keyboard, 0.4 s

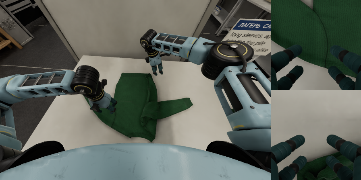R 157 440 434, 41 91 -5, -10 0 -99, 31, tips 19 -23 131, 19 23 131, -19 24 131, -19 -23 131. L -145 431 167, 0 100 0, 99 0 -10, 39, tips 18 28 131, 19 -28 131, -19 -28 131, -19 28 131. Base. Head 0 57. Camera 527, 0 84 54, 100 0 0

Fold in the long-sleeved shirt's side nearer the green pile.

R> a5 r2 w7 k1 q10 j3 x2 index 0 1 0 middle 0 1 0 ring 0 -3 0 L> d26 f2 s5 thumb 0 -1 0 ring 0 -1 0
